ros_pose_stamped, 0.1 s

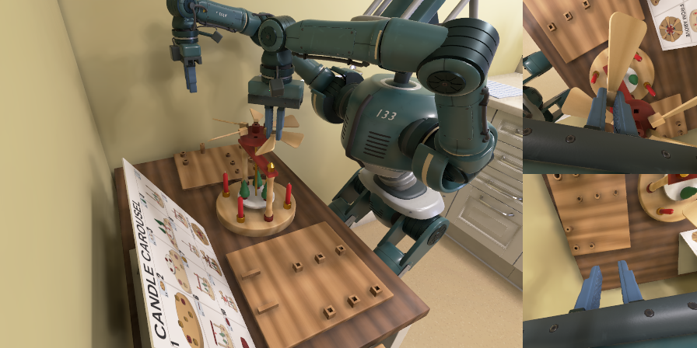R 511 -313 1114, 0 0 -100, 0 100 0, 24. L 403 7 1087, 0 0 -100, 76 -65 0, 11. Base. Camera 699 553 1388, -37 -75 -55, -90 43 2
right_pose: {position: {x: 0.5105, y: -0.3128, z: 1.1141}, orientation: {x: 0.001, y: -1.000, z: -0.002, w: 0.001}}
right_gripper: {position: 0.0241}
left_pose: {position: {x: 0.4032, y: 0.0070, z: 1.0870}, orientation: {x: -0.909, y: -0.416, z: 0.001, w: 0.002}}
left_gripper: {position: 0.0110}
base: {forward: 0.0000, left: 0.0000, turn_left: 0.000}

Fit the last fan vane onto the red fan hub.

right_pose: {position: {x: 0.5103, y: -0.3130, z: 1.1141}, orientation: {x: 0.001, y: -1.000, z: -0.003, w: 0.002}}
left_pose: {position: {x: 0.4108, y: -0.0147, z: 1.0980}, orientation: {x: -0.874, y: -0.486, z: -0.003, w: 0.002}}
left_gripper: {position: 0.0074}
base: {forward: -0.0001, left: 0.0002, turn_left: 0.000}
